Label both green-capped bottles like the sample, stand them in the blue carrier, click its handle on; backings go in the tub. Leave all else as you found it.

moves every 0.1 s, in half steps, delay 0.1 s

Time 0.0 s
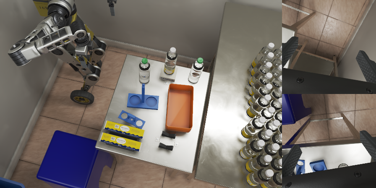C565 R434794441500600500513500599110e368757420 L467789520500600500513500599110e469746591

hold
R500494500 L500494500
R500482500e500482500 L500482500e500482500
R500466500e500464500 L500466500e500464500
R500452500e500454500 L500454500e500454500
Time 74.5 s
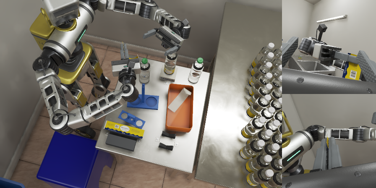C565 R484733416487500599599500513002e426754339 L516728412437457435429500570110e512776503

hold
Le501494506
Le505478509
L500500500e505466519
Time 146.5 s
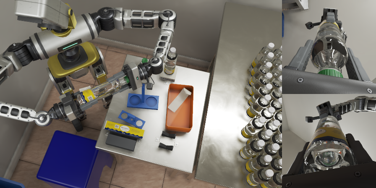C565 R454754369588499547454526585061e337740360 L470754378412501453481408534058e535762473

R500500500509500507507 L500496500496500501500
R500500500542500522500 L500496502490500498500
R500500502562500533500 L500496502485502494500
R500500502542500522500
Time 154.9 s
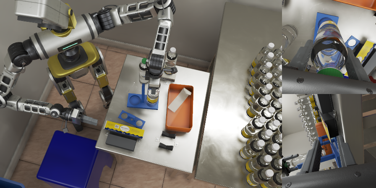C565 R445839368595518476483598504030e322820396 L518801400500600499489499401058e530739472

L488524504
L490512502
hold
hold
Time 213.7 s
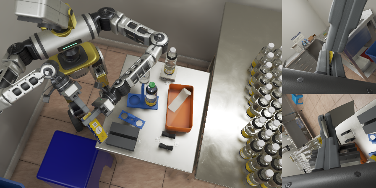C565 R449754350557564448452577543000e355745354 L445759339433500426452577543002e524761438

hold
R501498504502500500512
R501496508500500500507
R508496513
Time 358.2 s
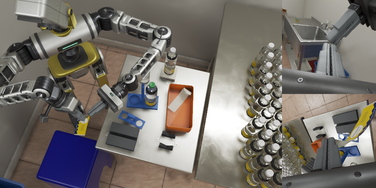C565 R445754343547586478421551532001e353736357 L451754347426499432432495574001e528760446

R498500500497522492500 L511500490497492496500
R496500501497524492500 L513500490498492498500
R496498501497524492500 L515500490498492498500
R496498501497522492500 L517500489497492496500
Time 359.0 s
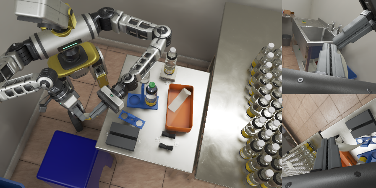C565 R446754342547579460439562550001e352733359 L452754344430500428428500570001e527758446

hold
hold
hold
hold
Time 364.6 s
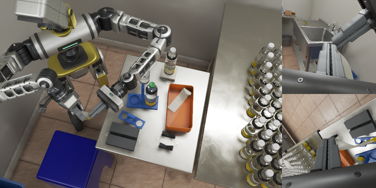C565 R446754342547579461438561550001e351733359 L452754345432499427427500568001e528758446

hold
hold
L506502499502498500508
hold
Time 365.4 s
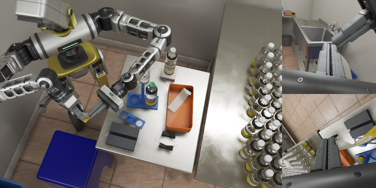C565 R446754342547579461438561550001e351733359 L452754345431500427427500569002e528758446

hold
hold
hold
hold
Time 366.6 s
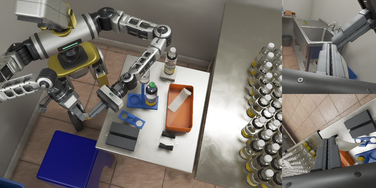C565 R445754342547579461438561550001e351733359 L452754345431500427427500569002e528758446

hold
hold
hold
hold
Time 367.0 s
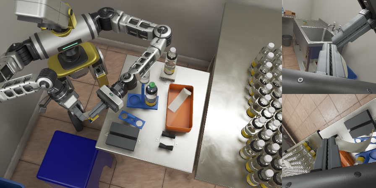C565 R445754342547579461438561550001e351733359 L452754345431500427427500569002e528758446

hold
hold
hold
hold
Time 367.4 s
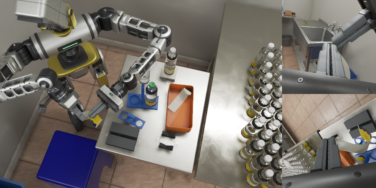C565 R445754342547579461438561550001e351733359 L452754345431500427427500569002e528758446

hold
hold
hold
hold
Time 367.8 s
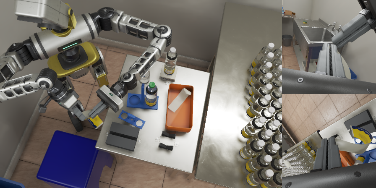C565 R445754342547579461438561550001e351733359 L452754345431500427427500569002e528758446

hold
hold
hold
hold
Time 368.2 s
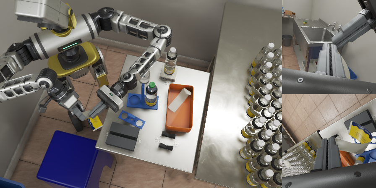C565 R445754342547579461438561550001e351733359 L452754345431500427427500569002e528758446

hold
hold
hold
hold
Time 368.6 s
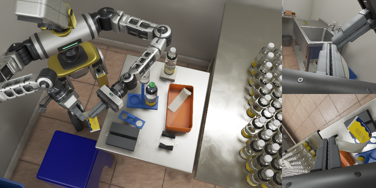C565 R445754342547579461438561550001e351733359 L452754345431500427427500569002e528758446

hold
hold
hold
hold
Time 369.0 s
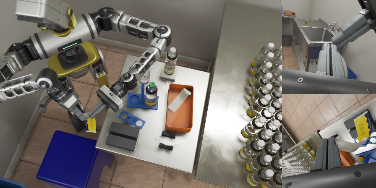C565 R445754342547579461438561550001e351733359 L452754345431500427427500569002e528758446

hold
hold
hold
hold
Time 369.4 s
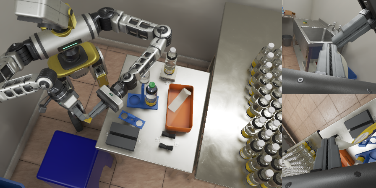C565 R445754342547579461438561550001e351733359 L452754345431500427427500569002e528758446

hold
hold
hold
hold
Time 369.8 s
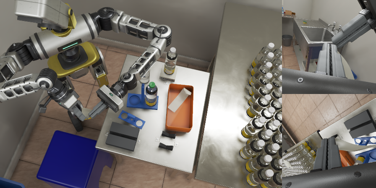C565 R445754342547579461438561550001e351733359 L452754345431500427427500569002e528758446

hold
hold
hold
hold
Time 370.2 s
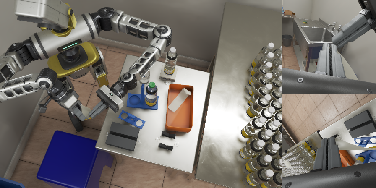C565 R445754342547579461438561550001e351733359 L452754345431500427427500569002e528758446

hold
hold
L508502497500498500509
hold
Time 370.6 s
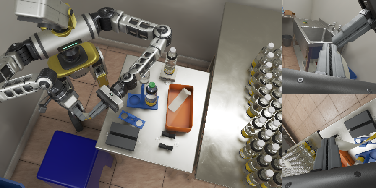C565 R445754342547579461438561550001e351733359 L452754345431499427427500569002e528758446

hold
L506502499
hold
hold
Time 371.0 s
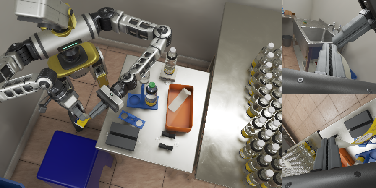C565 R445754342547579461438561550001e351733359 L452754345431499427427500569002e528758446

hold
hold
hold
hold
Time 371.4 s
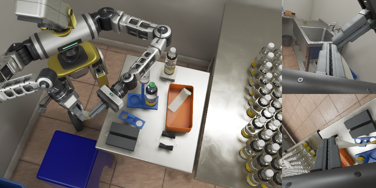C565 R445754342547579461438561550001e351733359 L452754345431499427427500569002e528758446

hold
hold
L506502497502498500509
hold
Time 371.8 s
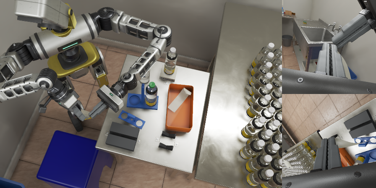C565 R445754342547579461438561550001e351733359 L452754345431499427427500569002e528758446

hold
hold
hold
L506500499500498500490
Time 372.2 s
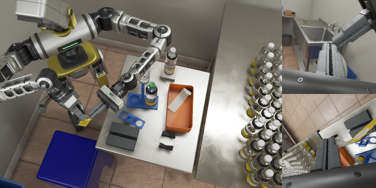C565 R445754342547579461438561550001e351733359 L452754345431500427427499569002e528758446

hold
hold
hold
hold
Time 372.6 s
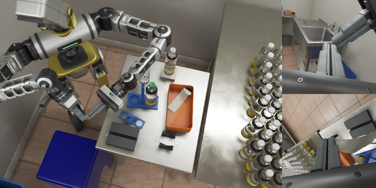C565 R446754342547579461438561550001e351733359 L452754345431500427427499569001e528758446

hold
hold
hold
L504502499
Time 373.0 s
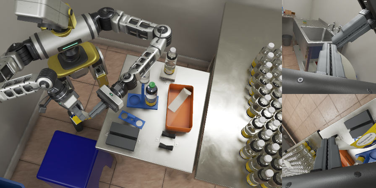C565 R446754342547579461438561550001e351733359 L452754345431500427427499569001e528758446

L502502502
L499502504
L495500505
L493500507
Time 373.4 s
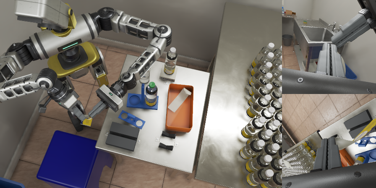C565 R445754342547580461438561550001e351733359 L451754346432500427427499568001e528758446

L491500509
L491500507
R502500498500502500500 L493500505500500500510
L494500503500500500507
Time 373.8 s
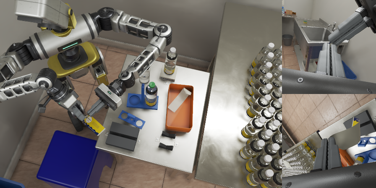C565 R445754342546580461438560550001e351733359 L450754347432500426426499568011e528757447

R500500500
hold
L500500500500500500497
hold
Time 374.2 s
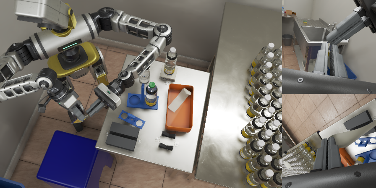C565 R445754342546580461438560550001e351733359 L450754347432500426426499568001e528757447

L500500500500500500507
hold
hold
hold
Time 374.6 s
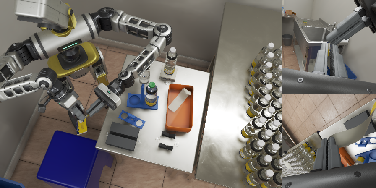C565 R445754342546580461438560550001e351733359 L450754347432500426426499568007e528757447

hold
hold
L500500500500500500509
hold
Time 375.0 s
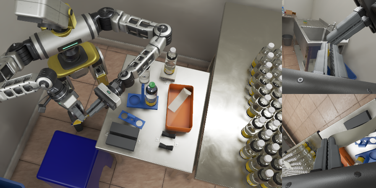C565 R445754342546580461438560550001e351733359 L450754347432500426426499568007e528757447

L502500502
L505500503
L505500505
L505502505
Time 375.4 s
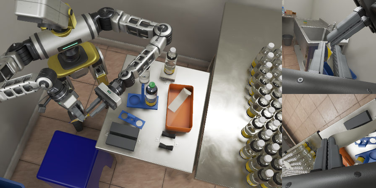C565 R445754342546580461438560550001e351733359 L450754348432500426426499568016e528757448

L505502505500500500518
L505500507
L507500509
L507500509
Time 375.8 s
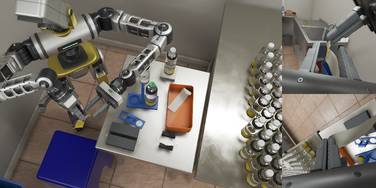C565 R445754342546580461438560550001e351733359 L451754349432500426426499568034e529757449

L507500507
L507500505
L505500503
L503500504
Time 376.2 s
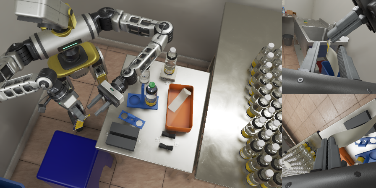C565 R445754342546580461438560550001e351733359 L453754351432500426426499568034e530757451

hold
hold
hold
hold
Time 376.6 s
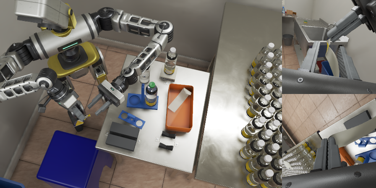C565 R445754342546580461438560550001e351733359 L453754351432500426426499568034e530757452

hold
hold
hold
hold
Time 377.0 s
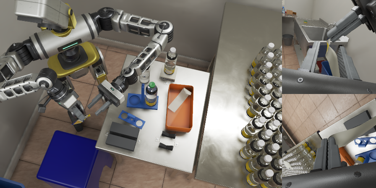C565 R445754342546580461438560550001e351733359 L453754351432500426426499568034e530757452

hold
hold
hold
hold
